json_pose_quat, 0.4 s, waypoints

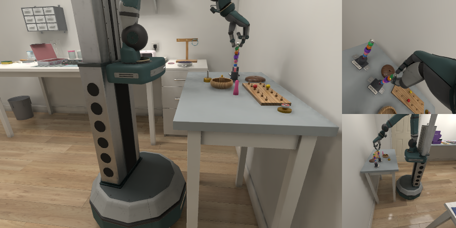R 496 141 969, 0 0 -100, 96 28 0, 7, tips 16 31 125, 16 63 126, 6 44 75. Base. Camera 477 -845 1033, -27 88 -39, 96 28 -3
{"arm": {"position": [0.496, 0.141, 0.969], "rotation": [0.001, 0.601, 0.799, -0.001], "gripper": 0.007, "thumb": [0.016, 0.031, 0.125], "index": [0.016, 0.063, 0.126], "middle": [0.006, 0.044, 0.075]}, "base": [0.000, 0.000, 0.000]}

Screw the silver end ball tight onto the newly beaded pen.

{"arm": {"rotation": [0.000, 0.600, 0.800, 0.000], "gripper": 0.000, "thumb": [0.002, 0.038, 0.125], "index": [0.028, 0.057, 0.126]}}
